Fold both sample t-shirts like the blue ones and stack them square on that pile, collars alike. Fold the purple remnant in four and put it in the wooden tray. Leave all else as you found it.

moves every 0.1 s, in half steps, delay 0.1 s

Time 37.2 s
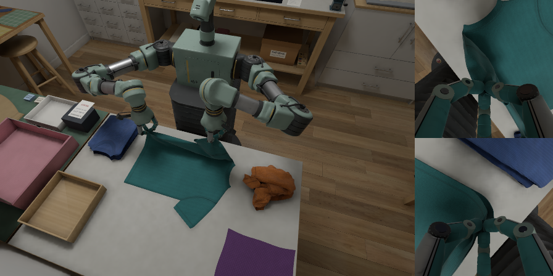C555 R430698399500600500531500595003t500489643i508504642m492505642e370652434 L504676373500600499468499405002t500510643i508497642m493497642e569639363

R509506526 L515506542e502514498
R508510524 L515510538
R508510524 L513512534
R508512522 L511514530
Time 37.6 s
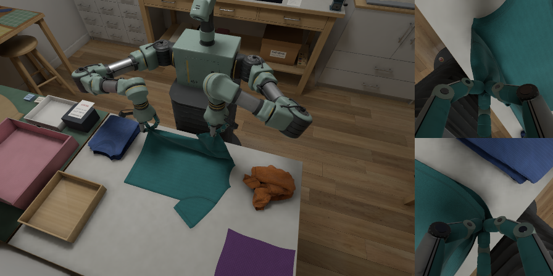C555 R431699403500600500531500595003t500489643i508504642m492505642e370653435 L506678380500600500468500405002t500510643i508497642m493497642e570641362

R506512520 L511516526
R506514518 L508518522
R504512516 L508518518
R504508512 L504510512
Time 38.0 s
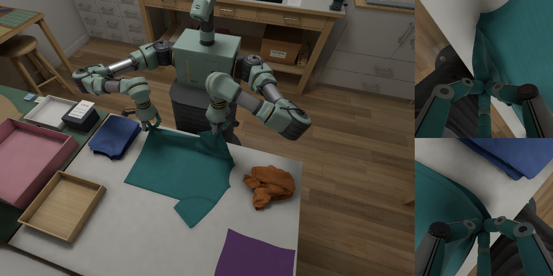C555 R432702407500600500531500595003t500489643i508503642m492505642e369654435 L508681385500600500468500405002t500510643i508497642m493497642e570644362

L502504508
hold
hold
hold
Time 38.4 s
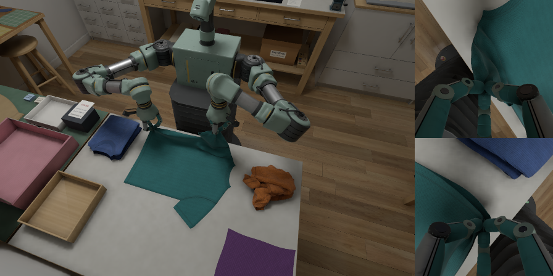C555 R433703408500600500531500595003t500489643i508503642m492505642e369655436 L508682386500600500468500405002t500510643i508497642m493497642e570646362

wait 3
R500498498 L498498494502500500500
R498498494502500500500 L496498484
R496498488504500500500 L494498476504500500500
R496498486506500498500e502512496 L491500472504500498500
R496498484e502514496 L489502468506500498500
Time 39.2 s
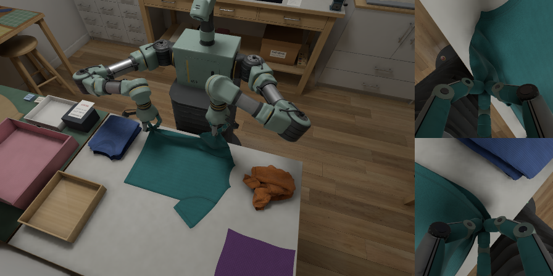C555 R432703407500600501531499595003t500489643i508504642m492505642e369655435 L508682384500600501468501405002t500510643i508497642m493497642e570645362

R496500484506500498500 L487502464
R494500482506500498500 L487502460506500498500
R494500480506500498500 L487504458506500498500
R494500478506500498500 L485506456506500498500
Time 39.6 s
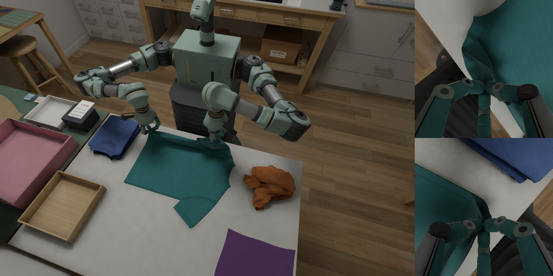C555 R431704404502600505531495595003t500489643i508504642m492505642e370657435 L505683377502600505468505405002t500510643i508497642m493497642e570645362

R494500478508500498500 L483508452508500498500
R492502476512500498500 L481514448510500498500
R489506474514500496500 L481522442512500496500
R489508472514500496500 L481528440514500496500
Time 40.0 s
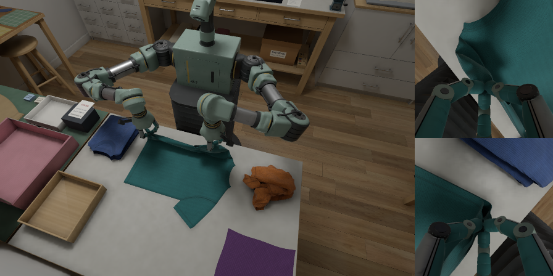C555 R430704400503599510531489594003t500489643i508504642m492505642e371657433 L503685369503599510468511406002t500510643i508497642m493497642e568644362

R491512472514500494500 L481534440514500496500
R491512474514500496500 L481538442514500496500
R492514476514500496500 L481542446514500496500
R494512480514500496500 L485540452514500494500
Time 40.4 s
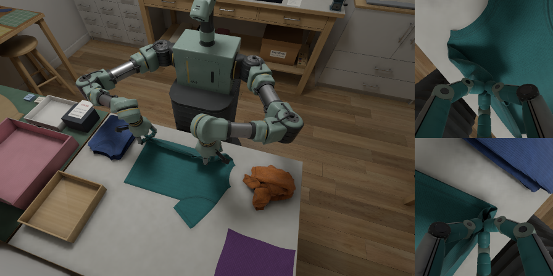C555 R428706395506598519531480593003t500489643i508504642m492505642e373659430 L499691358506598520469521407002t500510643i508497642m493497642e563646361

R496512482514500496500 L487540460514500496500
R496512484514500496500 L489540466512500496500
R496514486512502496500 L489540470512500496500
R496512488512500496500 L491540472512500496500
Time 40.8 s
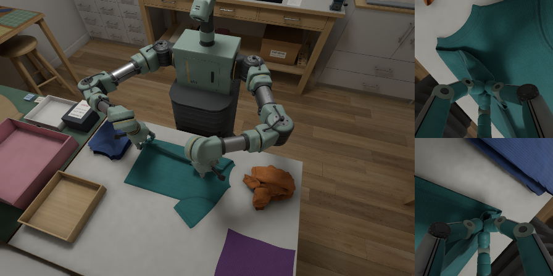C555 R427709391509595528530470591003t500489643i508504642m492505642e376660427 L496699350509595529470530410002t500510643i508497642m493497642e556648360

R496512490512500496500 L492538476510500496500
R498510492510500496500 L494538480510500496500
R500510494510500496500 L494536484508500496500
R500508496508500498500 L496532488508500498500
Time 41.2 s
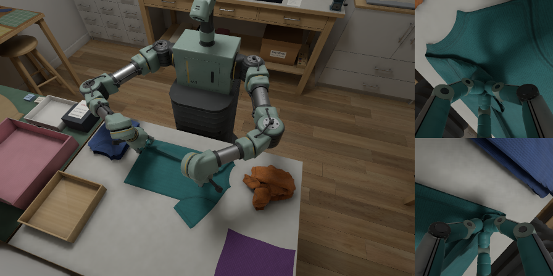C555 R426711389512593535530463588003t500489643i508504642m492505642e378661425 L495706345512593535470537412002t500510643i508497642m493497642e549651359

R498508496508500498500 L498528492506500498500
L500516496
hold
hold
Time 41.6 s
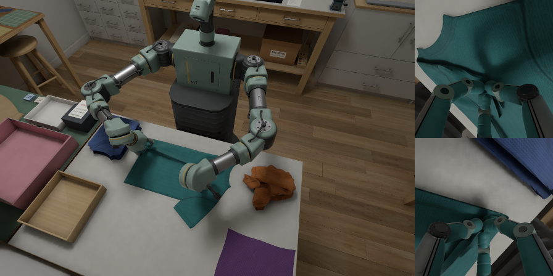C555 R426713388513591540529458586003t500489643i508504642m492505642e379662424 L494712343514591540471542414001t500510643i508497642m493497642e545653359

hold
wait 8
R502498502 L502500504502500500500
hold
R502498504
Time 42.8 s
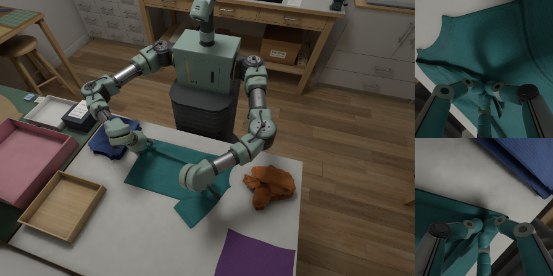C555 R426713388513591540529458586003t500489643i508504642m492505642e379662423 L494712343514591540471542414001t500510643i508497642m493497642e545653359

R502498504t500520487i475487479m525486480 L502500504t500481488i476513481m524513481
Rt500518489i478488483m521488484 Lt500484491i480511485m521511485
R502500504t500516491i480489486m520488486 L502500504t500486492i481509487m519510487
Rt500511494i486493491m514492491 L502500504t500491495i487506492m513506492
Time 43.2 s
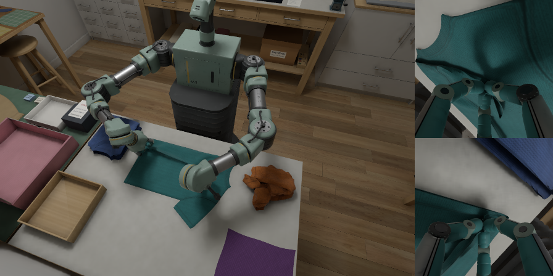C555 R426713388513591540529458586003t500489643i508504642m492505642e379662424 L494712344514590540471543414002t500510643i508497642m493497642e545654359

Rt500499500i499500500m501499500 Lt500502500i499499500m500499500
Rt500492503i508506504m492505504 L502500504t500509503i508494504m491494504
Rt500490503i511508504m489506504 L502500504t500511503i511492504m489492504
R502500504t500489502i513508503m488507503 Lt500511503i512492504m488492504
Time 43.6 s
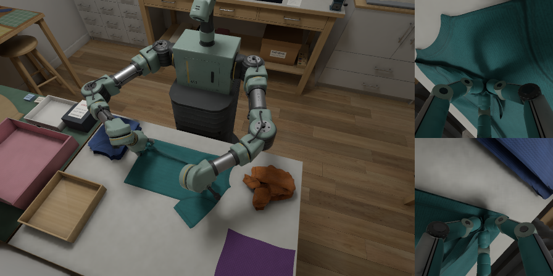C555 R426714389513591540529458586012t500484645i511506645m488507644e379663424 L494713344514590540471543414012t500515645i511494644m488494644e545654359

Rt500495500i506504501m494504501 L502500504t500505501i507496502m494496502
Rt500496500i504502500m496503500 L502500506t500504500i505497500m496497500
Rt500496500i502501500m498501500
Rt500496501 L502500504m498499500
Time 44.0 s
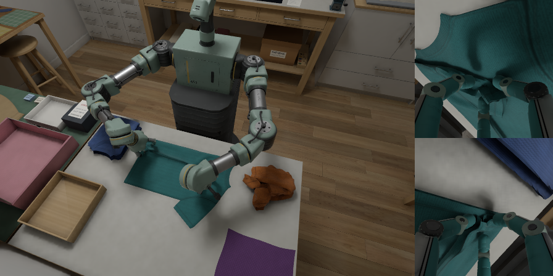C555 R426714389513591540529458586031t500477646i520512647m480512646e379663424 L494713344514590540471543414032t500524647i521488647m480488647e545654359

Rt500496501 Lm499500500
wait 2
R500484498496500502500t500495501m499501500 L500482498496500502500t500501500m499500500
R498468494494500502500t500494502i502501500m498501501 L498466494492500502500t500502500i501499500m498499500
R498456486490500504500t500495501m498501500 L496452486488500504500
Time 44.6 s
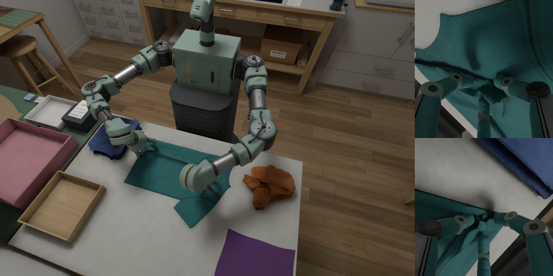C555 R426714389513591540529458586034t500475646i522513647m478512646e379663424 L494713344514591540471542414034t500525646i522487646m478488647e546654359

R496454482486500504500t500501500 L494454482488500504500
R493464472484500504500 L491462472486500506500
R489474462482500506500 L487474464482500506500
R487484450480500506500 L483480452480500506500
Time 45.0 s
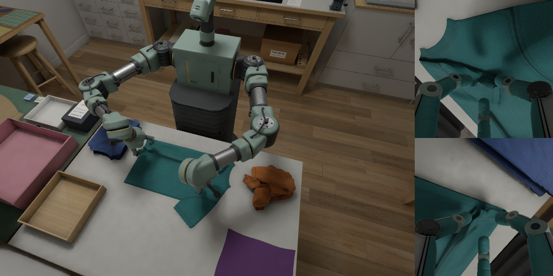C555 R425707385511594532530466589038t500472647i523514647m477513646e378657424 L493706340511594533470535411037t500527646i523486646m477487647e546649359

R485488440478500508500e518512482 L479486444478500506500e470500503
R483492432478500506500 L477488436476500508500e466500503
R481494430478500508500 L475492434476500508500e460506503
R481498430480500506500 L477498434478500506500e456500507
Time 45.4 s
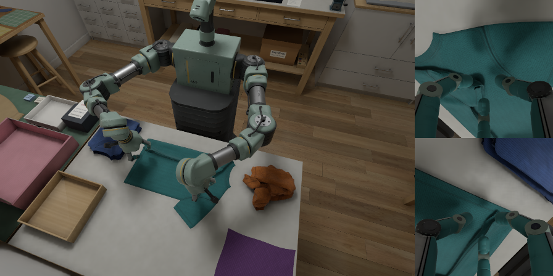C555 R422705374507598521531478593038t500473647i523514647m477513646e381658421 L489703330507598521469522408038t500527646i523486646m477487647e542648360

R483498434482500506500 L479502438482500506500e450502507
R483506440484500506500 L481510442484500506500e448508507
R485508442486500506500 L483514444486500504500e440514511
R487514448486500504500 L483518450488500504500
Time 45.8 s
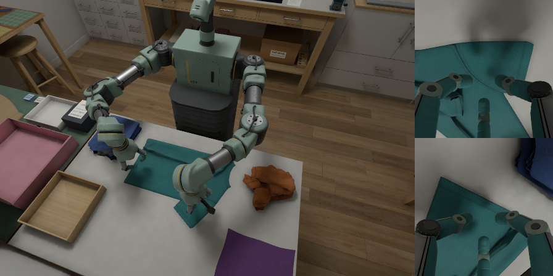C555 R419705362503599510532490594038t500473647i523514647m477513646e385661417 L485704318503599510468510406038t500527646i523486646m477487647e535648361

R489516452488500504500 L485520456488500504500
R491514458488500504500 L487518462488500504500
R493512466490500504500 L491518470490500502500
R498508480 L496512484
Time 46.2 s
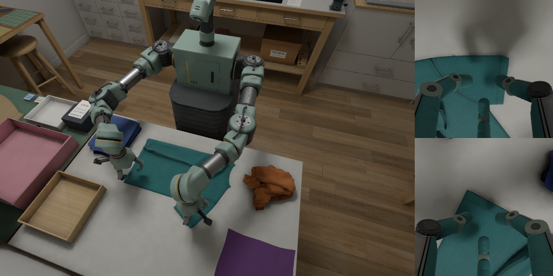C555 R416708352501600503532497595038t500473647i523514647m477513646e389665414 L482708309501600503468503405038t500527646i523486646m477487647e526650362

hold
R500498500 L502498504
hold
hold
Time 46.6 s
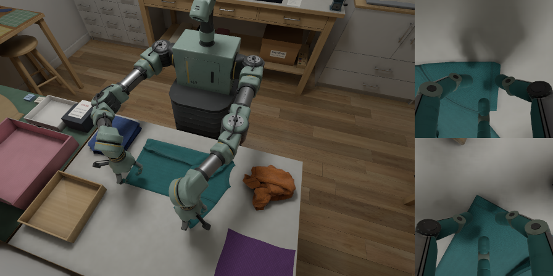C555 R416709349500600500532500595038t500473647i523514647m477513646e391667413 L481709306500600501468501405038t500527646i523486646m477487647e521651364

hold
L504498506
R502500502 L504500506
R502506502 L504506506
R502512502 L504512506
R500516502 L504518506
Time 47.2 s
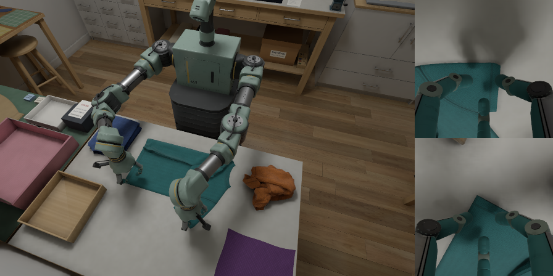C555 R416710349500600500532500595038t500473647i523514647m477513646e391668413 L481710305500600500468501405038t500527646i523486646m477487647e521651364

R500518502 L504520504
R500520502 L504522504
R502520502 L504520506
R500516502 L502518508
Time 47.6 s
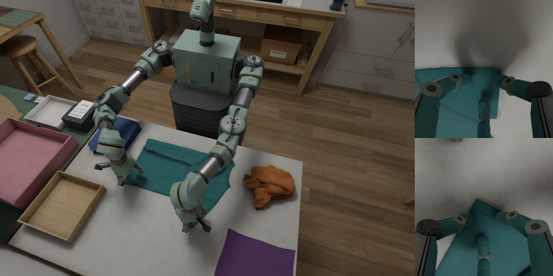C555 R415714349500600500532500595038t500473647i523514647m477513646e391670414 L481714305500600500468501405038t500527646i523486646m477487647e520654364

R502510502t500503499i497498499m502499499 L504510508t500498499i498501499m503501499
R502506504t500508497i491495496m508495497 L504506508t500492497i491505496m510506496
Rt500504500i496498500m504498500 Lt500496500i497502500m504502500
R502502504t500500501i501500501m500500501 L504502510
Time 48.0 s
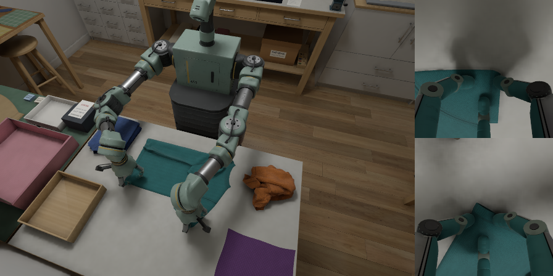C555 R415716349500600500532500595028t500478645i519511645m480511645e391672414 L481717305500600500468501405027t500522645i519489644m482490645e520655364

Rt500509496i489494495m511494495 Lt500492497i490506496m511506495
R502502506t500522489i475486484m525486484 Lt500480490i475515485m525515484
Rt500528484i468482476m532482476 L506502508t500473485i468519476m532519475
Ri477487482m524487482 L506498510i477514482m523513482
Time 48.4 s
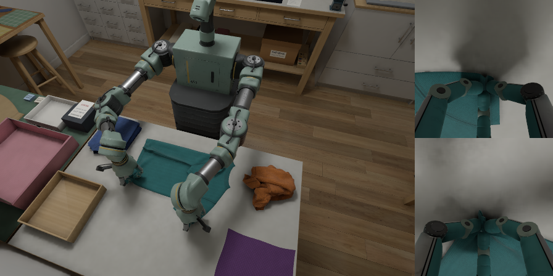C555 R416717349500600500532500595003t500490641i507504639m492504639e391673414 L481717305500600500468501405000t500510641i507496640m495498639e521656364

R502496506t500517490m522488484 Lt500483490i478513483m520511484
Rt500517490i478487483 L504496510t500483490m520511484
R502496506i477486483m523488483 L504496510t500482489i477513482m521511483
Rt500519489i477486482m523488482 Lt500481488i477514481
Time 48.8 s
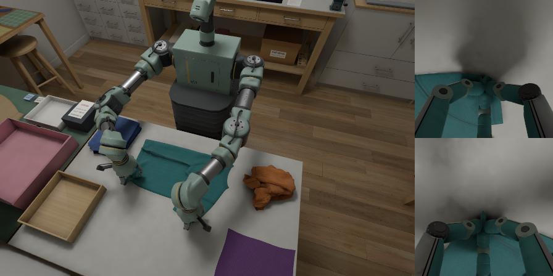C555 R416717350500600500532500595002t500490642i507504640m492503640e391673415 L481717306500600500468500405000t500510642i507496640m496499639e523656363

Rt500520488i476486481m524487481 Lt500480488i476514481m522511482
R502498506i476486480 L504498508i476514480
Rt500520487i475485480m525487480 Lt500480487i475515479m523512481
R502498506t500521487 L504498510
